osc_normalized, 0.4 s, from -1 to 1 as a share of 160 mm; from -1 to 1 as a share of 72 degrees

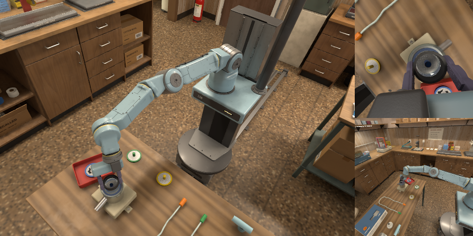R 829 15 925, 23 45 -87, 90 -43 1, 53. Base. Camera 1064 380 1706, -58 -37 -72, -61 79 9

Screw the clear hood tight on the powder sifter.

[0.034, 0.041, -0.001, 0.006, -0.003, -0.259, -0.19, 0.000, 0.000, 0.000]
